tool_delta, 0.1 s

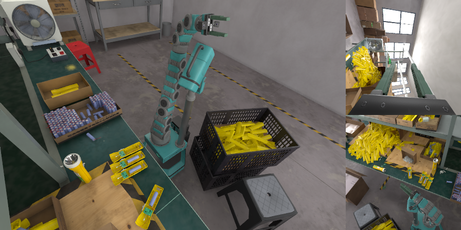R 225 197 685, 42 -23 -88, -13 -97 19, 44. Camera 829, 7 72 69, 100 -9 0

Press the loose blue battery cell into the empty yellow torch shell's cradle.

R488498501501498501500
